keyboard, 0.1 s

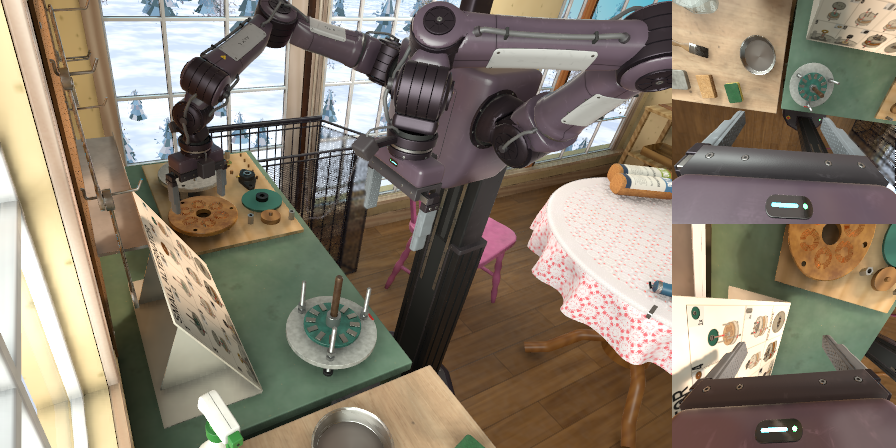R -249 601 910, 0 100 1, 67 0 74, 109. L 134 404 602, 0 100 1, -53 -1 85, 110. Base. Camera 836, 6 57 82, 99 -11 0

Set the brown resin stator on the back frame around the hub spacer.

R> a2 f1 w1 L> a2 w1 B 6 -16 -3.0
